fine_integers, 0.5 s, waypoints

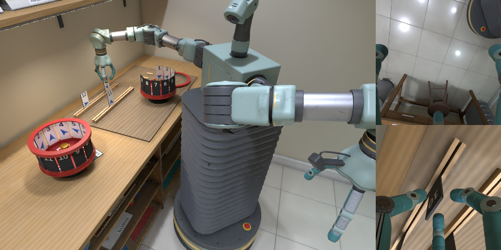R 451 -643 106, 0 0 -100, -71 71 0, 38, tips 0 -27 147, 23 14 147, -23 14 146. L 164 587 340, 0 0 -100, 0 -100 0, 142, tips 0 82 147, 71 -41 147, -71 -41 147. Base. Camera 587 713 759, -36 -71 -61, -90 43 3
45087,-64310,10570,11962,-28991,17,3849,0,-2740,14691,2348,1389,14671,-2334,1369,14638,16410,58675,33960,31413,-26,-43,14210,0,8201,14656,7111,-4103,14652,-7112,-4100,14653,0,0,0

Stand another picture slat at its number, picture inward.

45392,-64256,10368,11971,-28990,24,2363,0,-1776,14693,1657,940,14676,-1779,1037,14641,16454,58681,33947,31408,-31,-34,14210,0,8202,14656,7111,-4104,14652,-7113,-4101,14652,20,-3,4
